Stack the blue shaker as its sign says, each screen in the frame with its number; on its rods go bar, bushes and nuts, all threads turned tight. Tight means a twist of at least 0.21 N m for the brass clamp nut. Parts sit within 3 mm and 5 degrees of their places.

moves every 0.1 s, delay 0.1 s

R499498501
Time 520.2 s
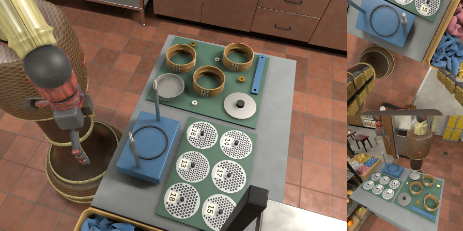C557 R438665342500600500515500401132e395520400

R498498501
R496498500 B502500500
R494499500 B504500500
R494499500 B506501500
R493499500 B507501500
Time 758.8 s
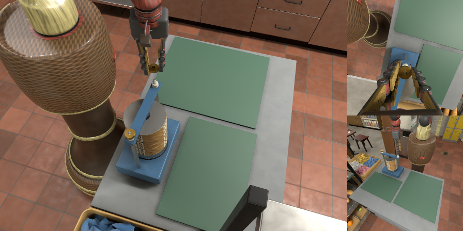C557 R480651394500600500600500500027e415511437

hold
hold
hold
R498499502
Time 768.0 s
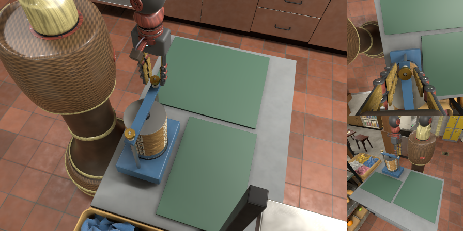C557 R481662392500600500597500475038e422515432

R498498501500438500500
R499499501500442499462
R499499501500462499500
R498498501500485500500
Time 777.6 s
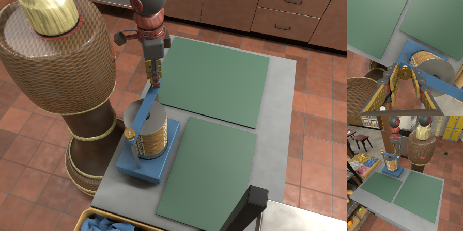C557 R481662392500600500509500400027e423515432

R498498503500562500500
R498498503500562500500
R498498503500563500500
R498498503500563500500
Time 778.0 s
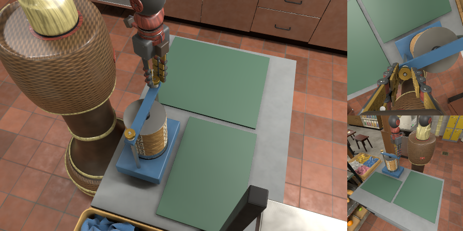C557 R481662392500600500428500431027e423515432

R498498503500563500500
R499498503500562500500
R499498503500562500500
R499498503500563499500
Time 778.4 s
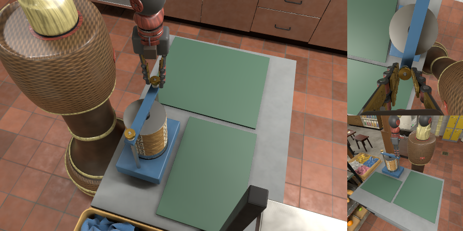C557 R480662392499600500403500524027e423515432

R499498503500563499500
R500498503500563499500
R500498503500562499500
R500498503500562499500
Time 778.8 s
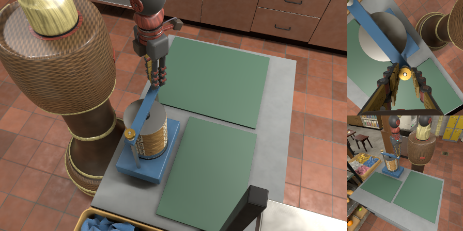C557 R480663392499600500449500586027e423515432

R500498502500563499500
R500498502500559499500
R500498502500538499500
hold
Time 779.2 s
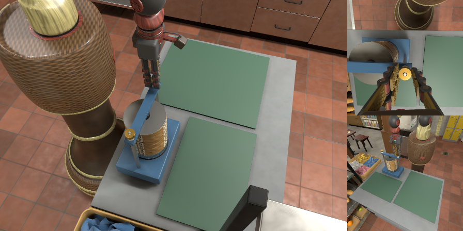C557 R480663392499600500530500595027e423515431

hold
hold
R500498502500500499511
hold
hold
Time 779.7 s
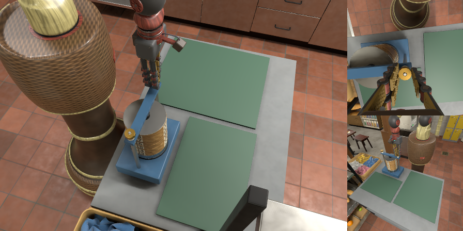C557 R480663392499600500536500593027e423515431

hold
hold
hold
R498498500500486500500
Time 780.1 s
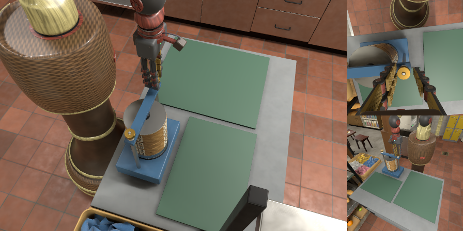C557 R481662392500600500535500593038e423515431

R498498500500463500500
R499499501500445500500
R499499501500438500500
R499498501499437500500
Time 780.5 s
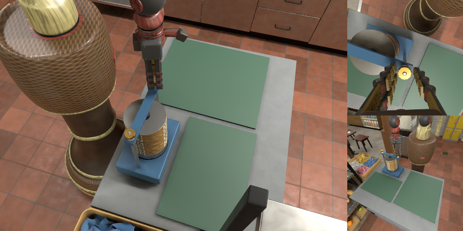C557 R481663392500600501469499595038e423515431

R498498501500437500500
R498498501500438500500
R498499501500438500500
R499498501500438500500
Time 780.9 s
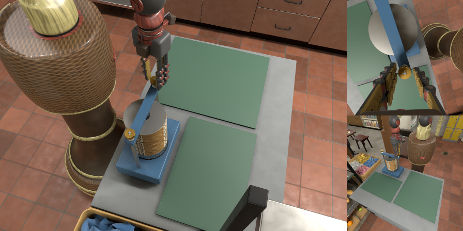C557 R481662392500600500407500536038e423515431

R499498501500437500500
R499498501500437500500
R498499501500438500500
R498499501500438500500
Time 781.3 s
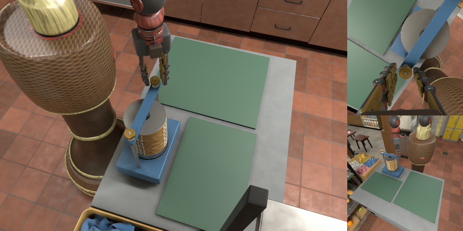C557 R481662392500600500409500459038e423515432

R499498501500438500500
R499498501500437500500
R499498501500437500500
R498499501500438500500
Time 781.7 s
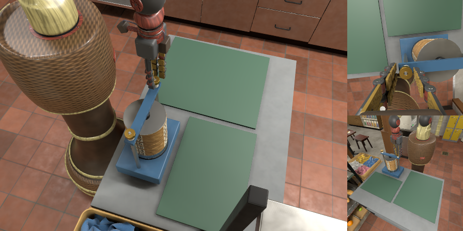C557 R481662392500600500486500401038e423515431

R499499501499438500500
R499499501499437500500
R499498501500437500500
R498498501500438500500
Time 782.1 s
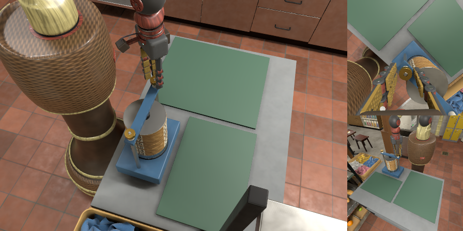C557 R481663392500600500569500428038e423515432

R498498500500438500500
R498498501500438500500
R499498501500437500500
R499499501500437500500
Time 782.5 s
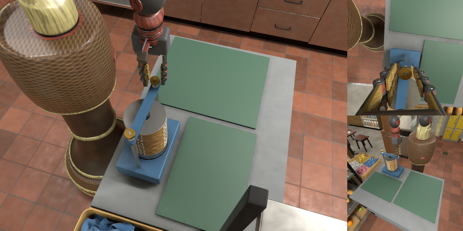C557 R481662392500600500600500508038e423515431

R499499501500438500500
R499498501500451500461
R499498501500475499500
R499498501500493499500
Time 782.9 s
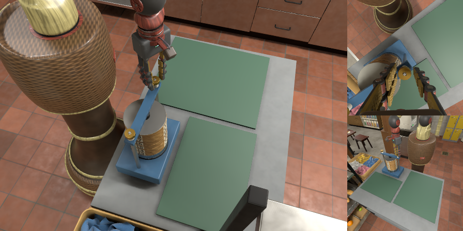C557 R481662392500600500574500567038e423515431

hold
R498498501
hold
hold
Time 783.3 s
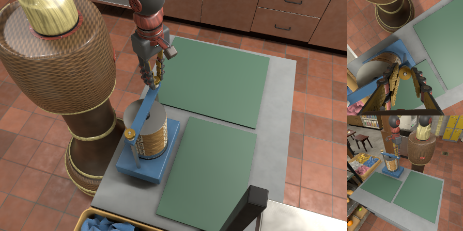C557 R480662392500600500573500569028e423515431

hold
hold
hold
R499498502500513500500
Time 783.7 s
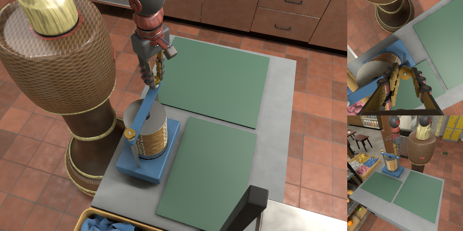C557 R480662392500600500573500569028e423515431

R499498502500537500500
R499498502500556500500
R499498502500562500500
R499498502500563500500
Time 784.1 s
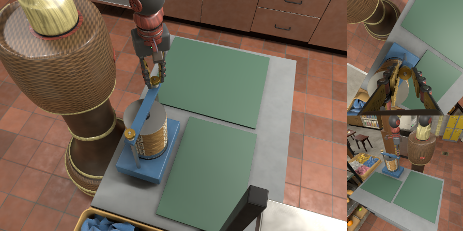C557 R481662392500600500598500520027e423515432

R499498502500563500500
R499498502500564500500
R499498502500564500500
R499498502500563500500
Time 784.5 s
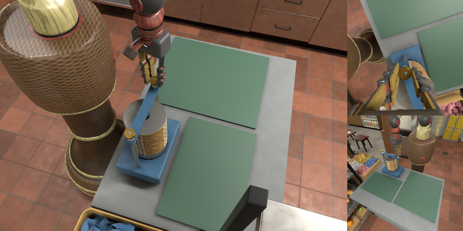C557 R481663392500600500577500436027e423515432

R499498502500563499500
R498498502500563499500
R498498502500564499500
R498498502500564499500
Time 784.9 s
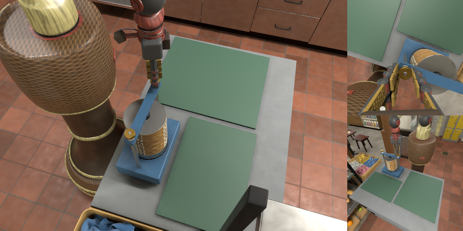C557 R481663392500600500498500400027e423515432

R498498502500564499500
R498498502500563499500
R499498503501563500500
R499498503501563500500
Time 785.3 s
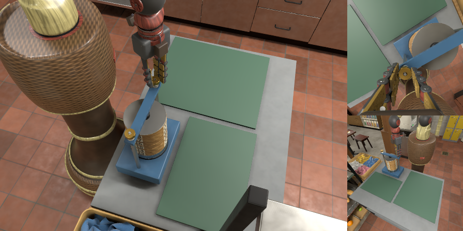C557 R481663392500600499421499439027e423515432

R499498503501563499500
R499498503500564499500
R499498503500564499500
R499498503500563499500
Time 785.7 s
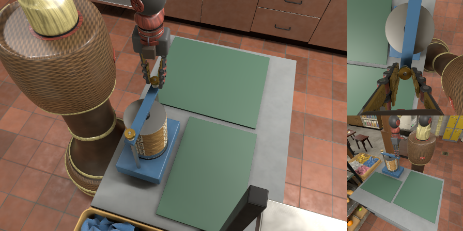C557 R480663392499600500403499524027e423515432

R499498503500563499500
R499498503500564499500
R499498502500564499500
R499498502500563499500
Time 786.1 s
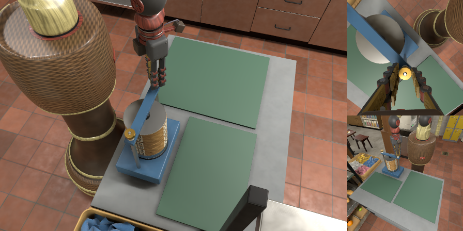C557 R480663392499600500458499591027e423515431

R499498502500563499500
R499498502500550499500
R499498502499527499500
hold
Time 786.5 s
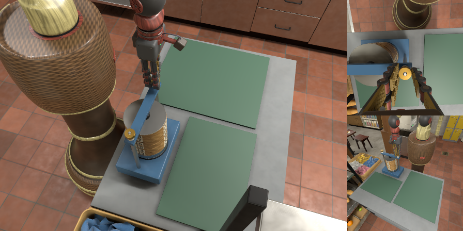C557 R480663392500600500534500594027e423515431

hold
hold
R499498502500500500510
hold
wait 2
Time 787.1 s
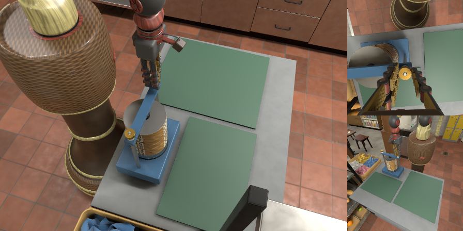C557 R480663392500600500535500594028e423515431

hold
hold
R499499500500488500500
R499499500500466500500
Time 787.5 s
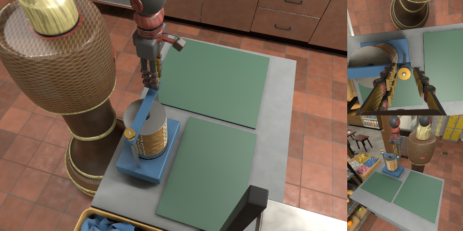C557 R481663392500600500534500594038e423515431

R499499501500450500500
R499498501500444500500
R498498501500443500500
R498498501500443499500
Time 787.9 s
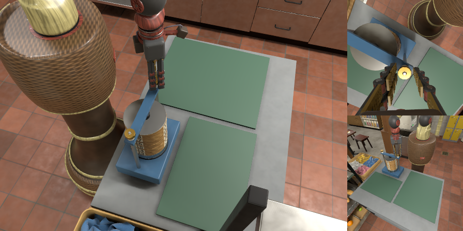C557 R481663392499600500465500594038e423516431

R498498501500443499500
R499498501500443500500
R499499501500443500500
R499499501500443500500
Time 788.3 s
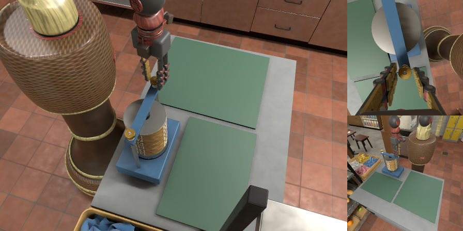C557 R481663392500600500408500538038e423515431

R498498501500443500500
R498498501499442500500
R498498501499443500500
R499499501500443500500
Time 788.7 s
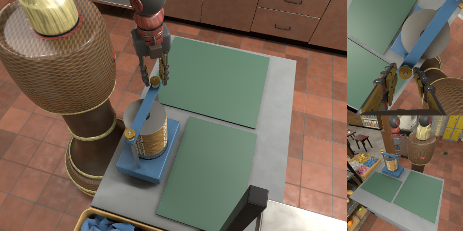C557 R481663392500600500414500449038e423515432

R499499501500443500500
R499499501500443500500
R499498501500455500462
R499498501500477500500
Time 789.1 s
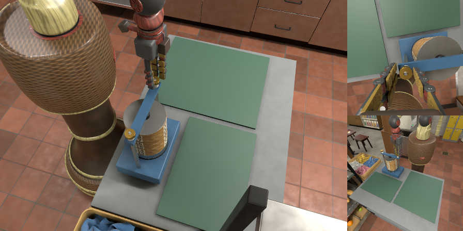C557 R481663392500600500467500406038e423515431

hold
R498498501
hold
R498498502500500500500
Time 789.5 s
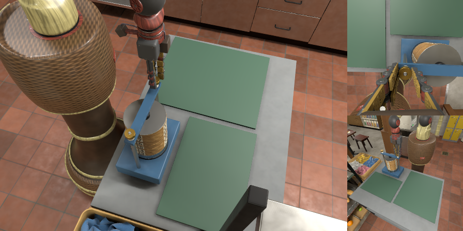C557 R481663392500600500478500402028e423515431

hold
hold
hold
hold
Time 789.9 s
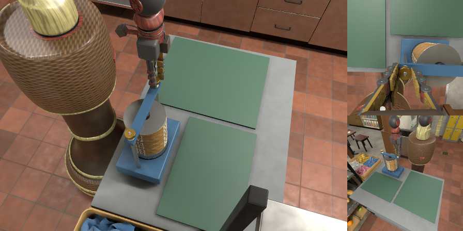C557 R481663392500600500478500402027e423515431

R499498502500512500500
R499498502500533500500
R499498503500550500500
R499498503500556500500
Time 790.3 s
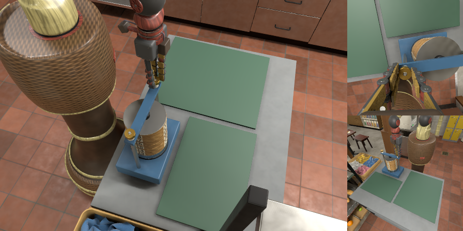C557 R481663392500600500442500418027e423515431

R499498503500557500500
R499498503500557500500
R499498503500557500500
R499498503500557500500
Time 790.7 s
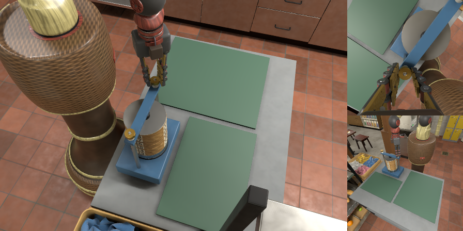C557 R481663392500600500403500475027e423515431

R499498503500557499500
R499498503500557499500
R499498503500557499500
R499498502501557499500
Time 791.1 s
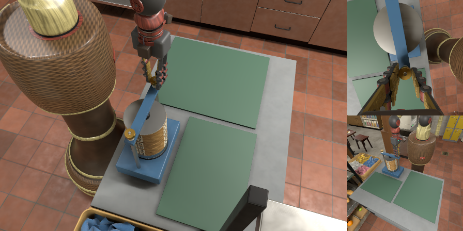C557 R480663392499600499415500552027e423515432

R499498502501545500500
R498498501501525500500
hold
hold
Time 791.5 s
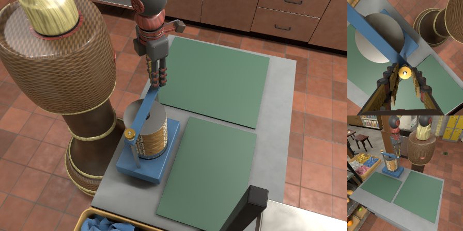C557 R481663392500600501450499587028e423516431

hold
R498498502499512500500
R498498501499522500500
R498498502500518500500
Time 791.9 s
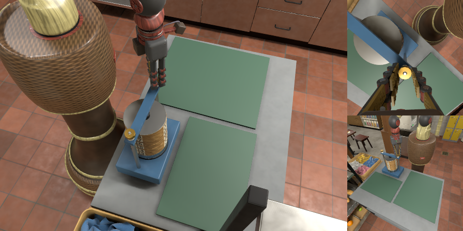C557 R481663392500600500463500593028e423515431

hold
R498498502500503500500
hold
hold
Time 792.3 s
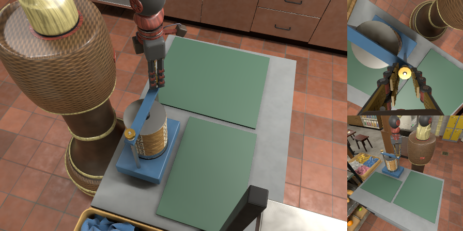C557 R481663392500600500469500595027e423515431

R498498502500501500514
hold
hold
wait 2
R499498500500501500500
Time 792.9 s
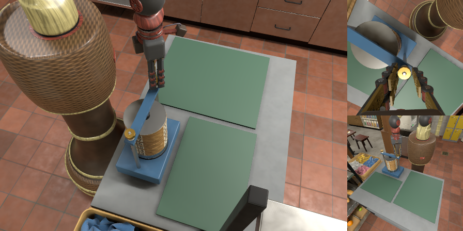C557 R480663393500600500470500595035e423515432

hold
hold
R499497501
R498491501
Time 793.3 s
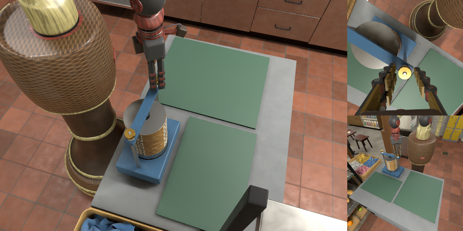C557 R481663392500600500470500595041e423515431

R498484502
R499473506
R499465513500500500539
R500468529
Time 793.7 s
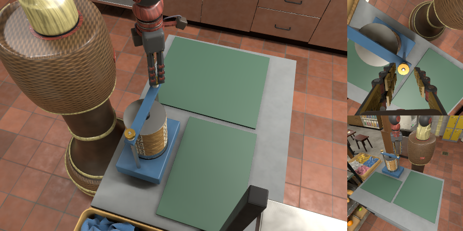C557 R481655394500600500470500595041e419513434

R500477545
R501485557
R501487561
R501488558
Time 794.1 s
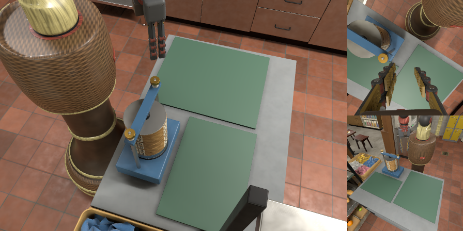C557 R481646415500600499470501596049e408508446

R500489551
R500492537
R499495523
R500497510
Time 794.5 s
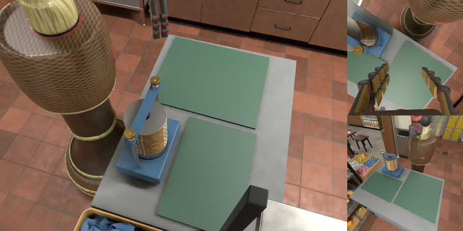C557 R481643431500600499470501595078e403507450

hold
hold
hold
hold
